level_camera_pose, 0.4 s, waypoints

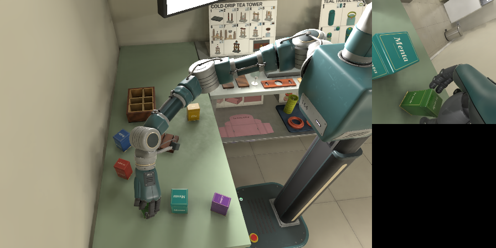R -130 718 307, -31 94 -12, 39 1 -92, 52, tips 15 13 124, 24 80 126, 6 80 126, -10 40 66, -22 39 59. Base. Camera 787, 0 74 67, 100 0 0
R468679327469594488539501408052t500500500i500500500m500500500r500500500l500500500 B500500500

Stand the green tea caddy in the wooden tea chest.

R467681327469594488539501408035t501513499i500490499m500490499r500500499l501500499
